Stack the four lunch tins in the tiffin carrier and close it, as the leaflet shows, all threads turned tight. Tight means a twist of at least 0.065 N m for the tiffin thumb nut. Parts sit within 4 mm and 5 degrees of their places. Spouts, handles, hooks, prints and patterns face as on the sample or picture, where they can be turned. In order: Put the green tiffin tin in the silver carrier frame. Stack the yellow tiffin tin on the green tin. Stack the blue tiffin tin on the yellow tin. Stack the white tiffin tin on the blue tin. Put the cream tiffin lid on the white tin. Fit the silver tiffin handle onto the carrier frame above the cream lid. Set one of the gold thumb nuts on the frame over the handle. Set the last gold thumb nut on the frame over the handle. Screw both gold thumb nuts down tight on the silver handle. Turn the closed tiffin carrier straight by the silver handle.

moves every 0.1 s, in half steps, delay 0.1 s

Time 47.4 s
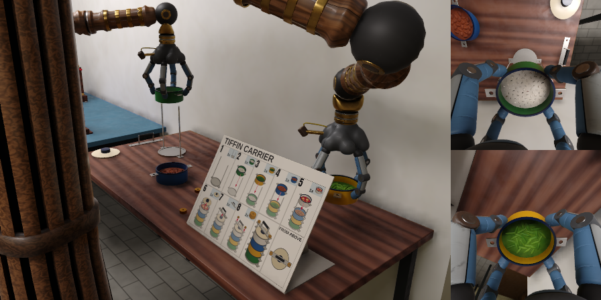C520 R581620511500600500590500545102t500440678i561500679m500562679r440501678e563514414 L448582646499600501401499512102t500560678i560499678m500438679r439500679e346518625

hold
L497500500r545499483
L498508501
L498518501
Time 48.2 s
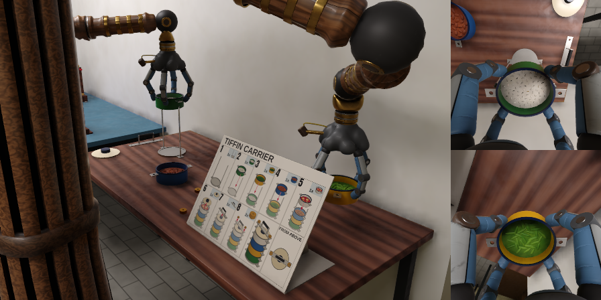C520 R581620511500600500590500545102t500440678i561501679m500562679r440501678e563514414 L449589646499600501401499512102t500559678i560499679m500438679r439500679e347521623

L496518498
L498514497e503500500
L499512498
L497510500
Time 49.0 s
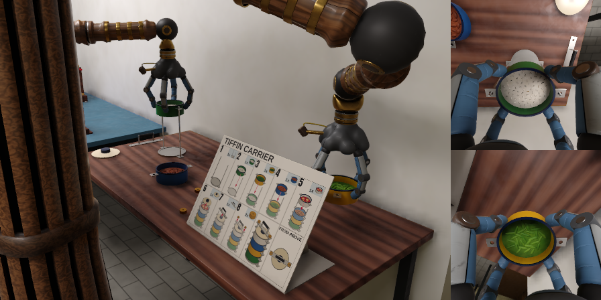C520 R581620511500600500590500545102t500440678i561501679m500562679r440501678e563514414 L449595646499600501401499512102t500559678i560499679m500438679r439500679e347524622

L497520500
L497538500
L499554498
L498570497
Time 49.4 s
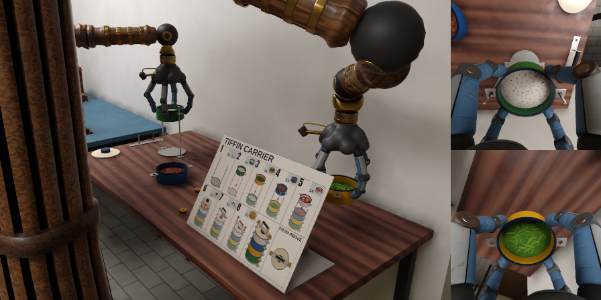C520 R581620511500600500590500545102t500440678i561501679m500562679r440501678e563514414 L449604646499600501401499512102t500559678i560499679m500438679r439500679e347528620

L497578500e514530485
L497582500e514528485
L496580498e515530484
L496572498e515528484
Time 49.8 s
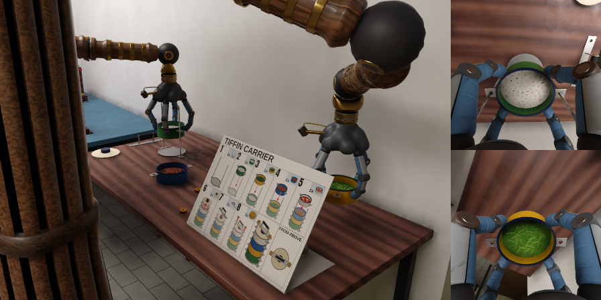C520 R581620511500600500590500545102t500440678i561501679m500562679r440501678e563514414 L449622646499600501401499512102t500559678i560499679m500438679r439500679e350535617

L497560500e515524486
L497542500
L496528498
L499518498
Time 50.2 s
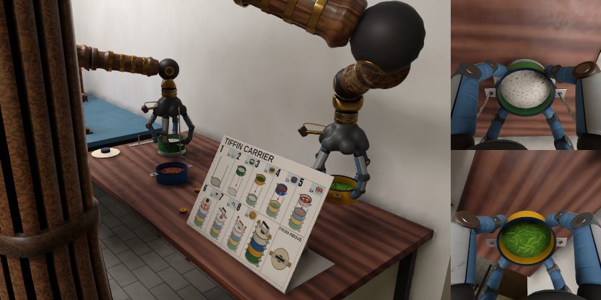C520 R581620511500600500590500545102t500440678i561501679m500562679r440501678e563514414 L448633646499600501401499512102t500559678i560499679m500438679r439500679e352539614

L497514500
hold
hold
L499500498
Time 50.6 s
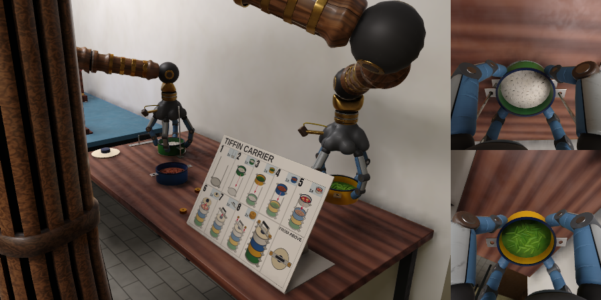C520 R581620511500600500590500545102t500440678i561501679m500562679r440501678e563514414 L448635646500600501401499512102t500559678i560499678m500438678r439500679e352540613

hold
R496496501 Lt500478494i466499489m499536489r535499489
R489492508500498500500 L497500500t500492499i488499498m500513498r512500498
R480488517500496500500 Lt500501500i501500500m500500501r499500500
R467484532500494500500 Lt500501500i501500500m500499500r499500500
R452480546500490500500e515500541 Lt500501500i501500500m500499500r499500500
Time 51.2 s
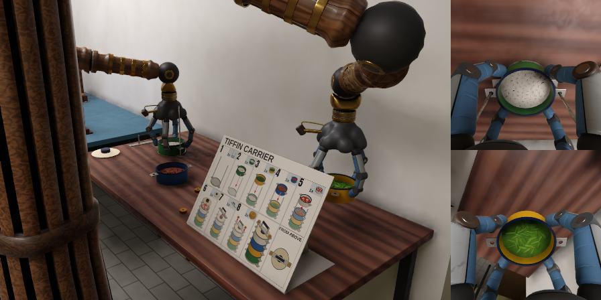C520 R578619514500600500589500546102t500440678i561501679m500562679r440501678e564514417 L448635646500600501401500512106t500561679i562499679m500436679r437500679e352540613

R438474561500488500500e521498555 Lt500502500i502500500m500498500r499500500
R431470568500486500500e521500562 Lt500506500i506500500m500495500r495500500
R428470571500484500500e518504569 L497500500500502500500t500512500i513500500m500488500r489500500
R427470569500484500500e516504572 Lt500513500i513500500m500488500r488500500
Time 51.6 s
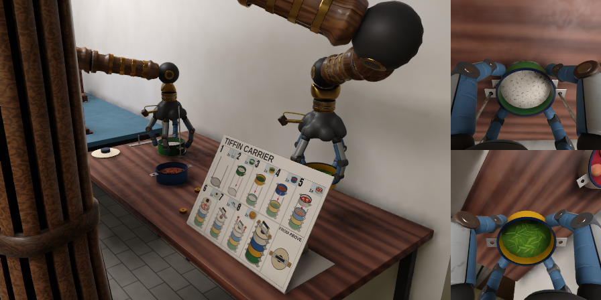C520 R565614527500600500584500555102t500440678i561501679m500562679r440501678e568514429 L448636646499600501401499512114t500566679i566499679m500433679r433500679e352540613

R427470569500486500500e514506576 L499486498m500493500
R426470572500486500500e514504582 L499472498
R428470571501486502500e510502584 L497450500t500501500r499500500
R426468572501484502500e507502587 L497432500
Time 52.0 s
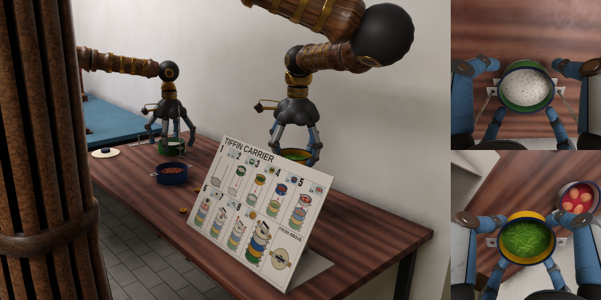C520 R552608541500600500578500563102t500440678i561501679m500562679r440501678e570514441 L449633646500600501401499513134t500577679i577499679m500424679r423500679e352539614

R427470569500484500500e504502589 L499412498
R427470569502486499500e499502593 L499402498
R428470571502486499500e495500594 L498396501
R428470571501484502500e491496596 L497394500
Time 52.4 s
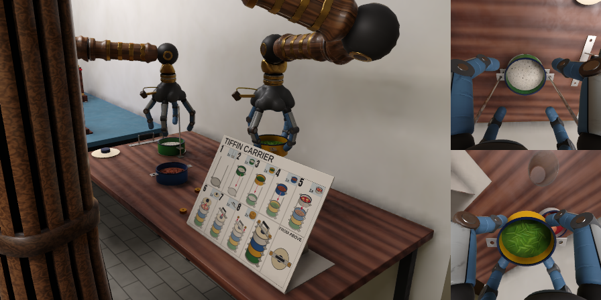C520 R534602559500600500569500572102t500440678i561501679m500562679r440501678e571514466 L448612646500600502401500513134t500577679i577499679m500424679r423500679e347530619

R430470570501486502500e487496597 L499394498
R430470570500486500500e481498596 L496398498500500500500
R428472568502484499500e477494597 L480410497508500497500
R427470569503484500500t500530491i455502483m502454482e473490595 L459426498518500494500
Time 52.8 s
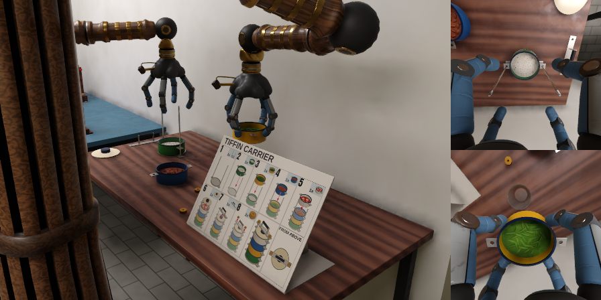C520 R518596575500600500561500579102t500440678i561501679m500562679r440501678e567513487 L448590646500600503401500513134t500577679i577499679m500424679r423500679e343521623

R427470569503486500500e469488595 L440454500527500490500
R428468568503486500500e465488593 L432476498530500487500
R430470570501486502500e461488591 L429488498533500488500
R430470570500486500500e455486591 L429488498533500488500
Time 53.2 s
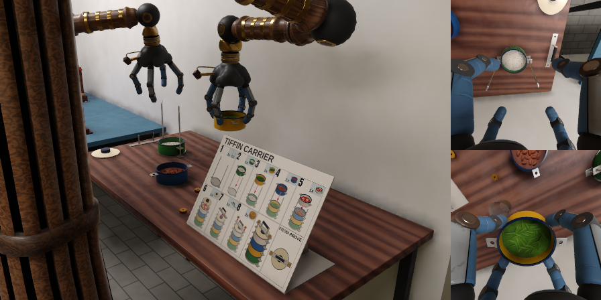C520 R502590591500600500551500586102t500440678i561501679m500562679r440501678e560510507 L435581647508597524401505513134t500577679i577499679m500424679r423500679e323521616

R431470568502484499500e451482589 L423488497533500488500
R431470568503484500500e448484584 L416486498533500491500
R431470568503486500500e442486580 L408482496528498494500
R431470568503486500500e440482577 L402480498523498498500
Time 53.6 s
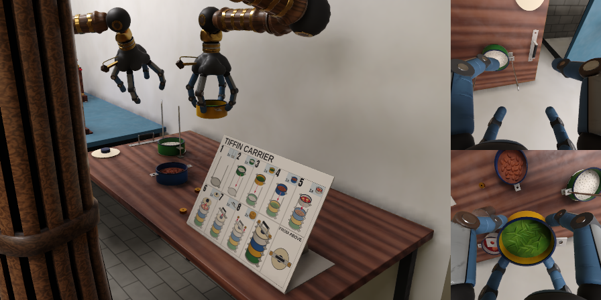C520 R489585605500600500542500591102t500440678i561501679m500562679r440501678e552507521 L420578648516588545402510515134t500577679i577499679m500424679r423500679e305522604

R431470568503486500500e436480575 L400480502514498502500
R431470568503486500500e430480574 L400482502504498509500
R431470568501484502500e426476572 L401480504500496513500i500501500
R431470568503484500500e424476566 L402480503498496514500
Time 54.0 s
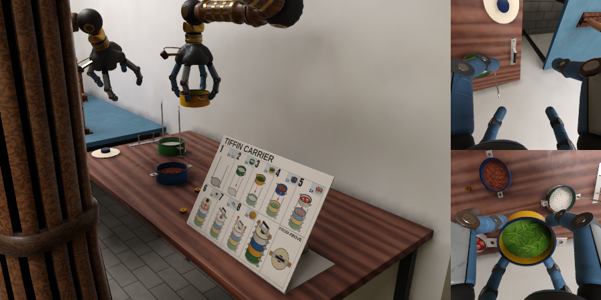C520 R473579620500600500532500595102t500440678i561501679m500562679r440501678e538503538 L398574649514582555401506515134t500577679i577499679m500424679r423500679e286515589

R430470567503486500500e418478564 L400480502499496516500
R432472566503486500500e414474562 L400478502501496514500
R436484562503486500500 L401480501502494513500
R445502553503488500500 L404480501502494513500e459444455
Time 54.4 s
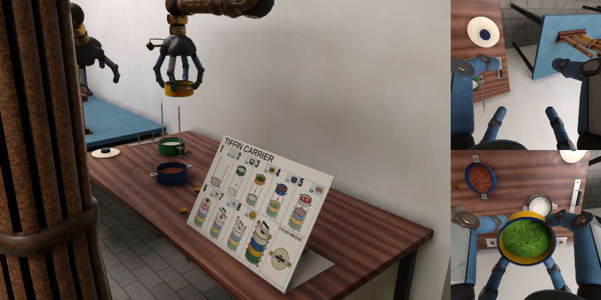C520 R456573638499600500520500598102t500440678i561501679m500562679r440501678e515496554 L372570650502583555401495512134t500577679i577500679m500424679r423500679e272501575

R462524536502492499500 L414482502504496512500e466414471
R480538520 L428484501503498510500e476396488
R493540508504498499500 L450486500503498508500e486418495
R501530502 L469490498e497446500
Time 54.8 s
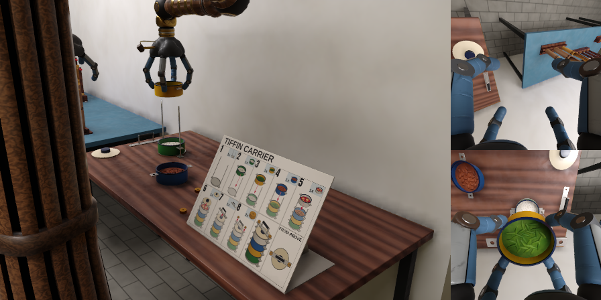C520 R448579646500600499515501599102t500440678i561501679m500562679r440501678e505499558 L354567651494582557401487509134t500577679i577500679m500424679r423500679e265482570

R502514496 L485494496
hold
hold
hold
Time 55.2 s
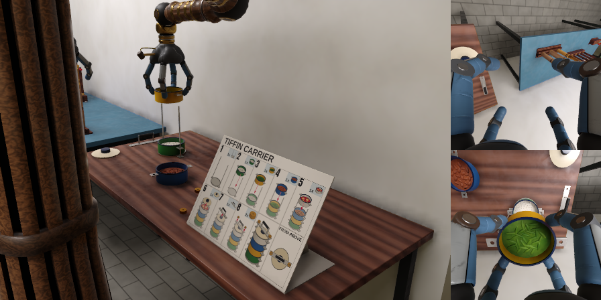C520 R448582646500600501514499599102t500440678i561501679m500562679r440501678e505500558 L351566651493582558401486509134t500577679i577500679m500424679r423500679e265479569

hold
hold
R502496496
R504496495 L504498495
R504496495
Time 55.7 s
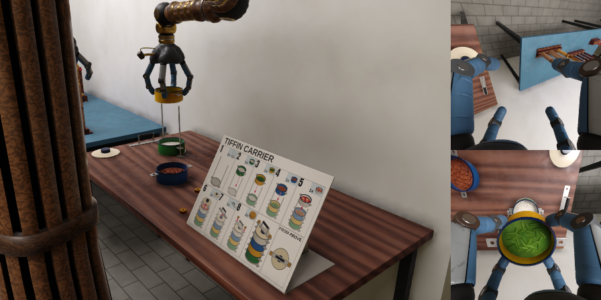C520 R448582646500600501514499599102t500440678i561501679m500562679r440501678e506500558 L351566651493582557401486508134t500577679i577500679m500424679r423500679e265479569

hold
hold
R500506497498500501500
R500518497 L500496497
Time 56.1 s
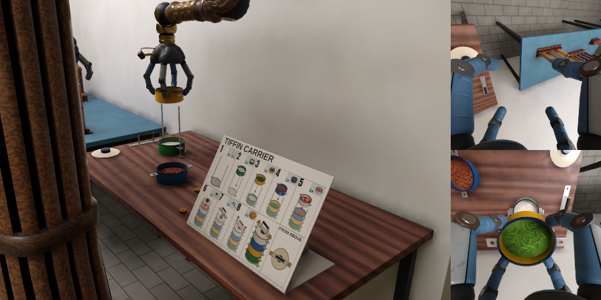C520 R449583646500600500514500599102t500440678i561501679m500562679r440501678e505500558 L352566651493582557401486508134t500577679i577500679m500424679r423500679e265479569

R500530497
R502534496
R501530494
R500522497
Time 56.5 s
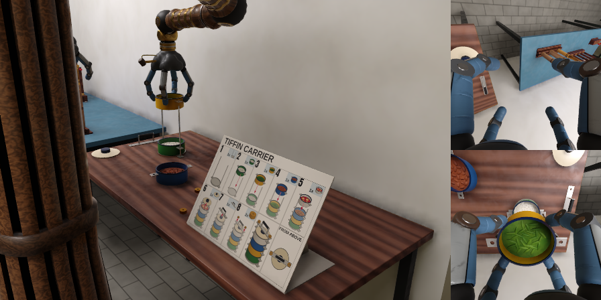C520 R449590646499600500514500599102t500440678i561501679m500562679r440501678e504504557 L352566651493582557401486508134t500577679i577500679m500424679r423500679e265479569

R500518497
R500514497
R500510497i454503482m501454482r543501484e488500504
R500508497
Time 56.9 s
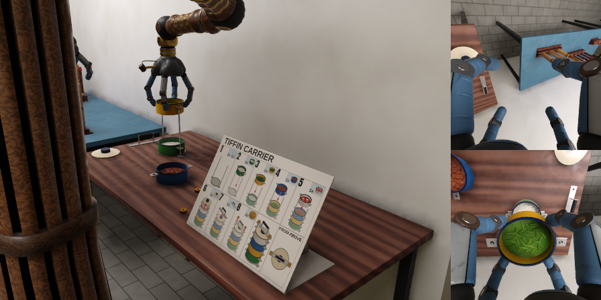C520 R449595646499600500514500599102t500440678i561501679m500562679r440501678e503506557 L352566651493582557401486508134t500577679i577500679m500424679r423500679e265479569

hold
hold
hold
R502506496
R500520497
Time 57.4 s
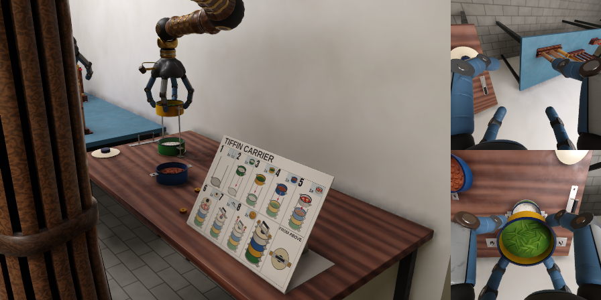C520 R449595646499600500514500599102t500440678i561501679m500562679r440501678e502507557 L352566651493582557401486508134t500577679i577500679m500424679r423500679e265479569

R500536497500502500500
R499550496
R499568496
R499574496e463532500
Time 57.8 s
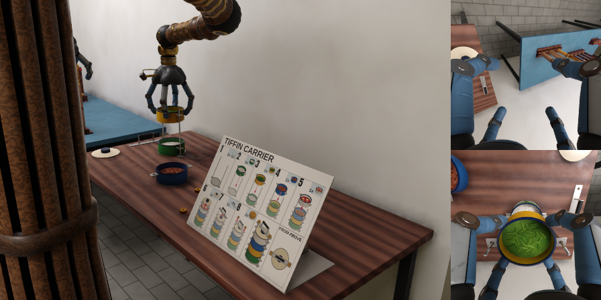C520 R449603646499600500515500599102t500440678i561501679m500562679r440501678e500511556 L352566651493582557401486508134t500577679i577500679m500424679r423500679e265479569

R502570496e463526500
R500556497
R499540496
R500524497
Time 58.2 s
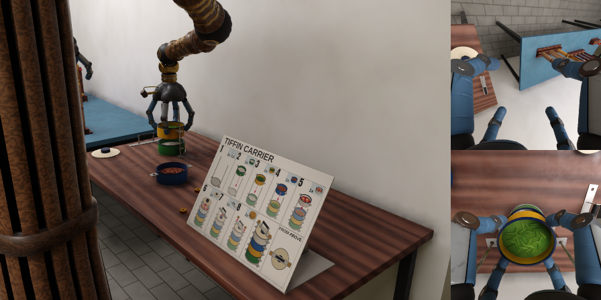C520 R449621646499600499515501599102t500441678i561501679m500562679r440501678e492518556 L352566651493582557401486508134t500577679i577500679m500424679r423500679e265479569

R502516496
R502512496
R500506497
hold
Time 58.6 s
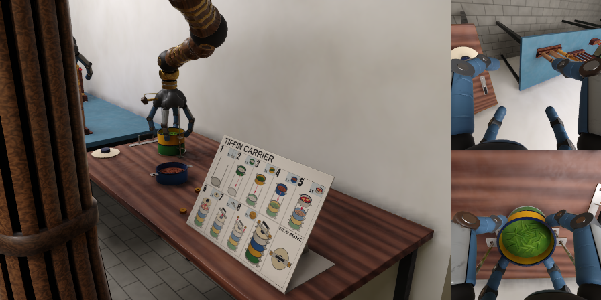C520 R449625646499600500515500599102t500440678i561501679m500562679r440501678e490520555 L352566651493582557401486508134t500577679i577500679m500424679r423500679e265479569

hold
Rt500522494i464502488m501464488r533501490
R500498497t500508499i487501498m500487498r512500498
Rt500499500i501500500m500500501r499500500
Rt500499500i501500500m500501500r499500500
Rt500498500i501500500m500501500r499500500
Rt500498500i501500500m500501500r499500500
Rt500494500i505500500m500505500r495500500
Rt500489500i512500500m500512500r488500500
